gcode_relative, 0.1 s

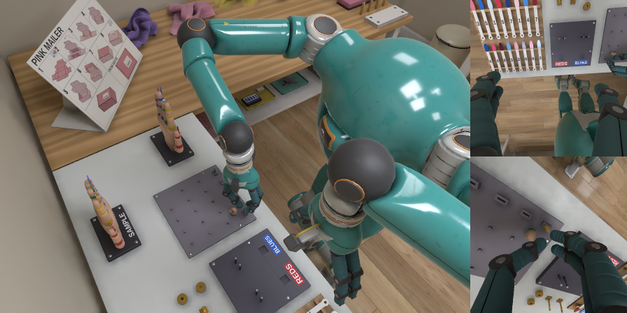R 410 -6 57, -2 16 -99, -70 71 13, 5, tips 0 -12 145, 12 10 146, -12 11 146. L 411 255 302, 0 0 -100, 0 -100 0, 126, tips 0 75 145, 12 -74 147, -12 -74 147. Base. Camera 641 397 851, -28 -55 -79, -90 44 1

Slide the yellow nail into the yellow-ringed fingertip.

T1 G91 G1 X-0.8 Y0.5 Z-5.5 A0.0 B0.0 C0.2 S4.8
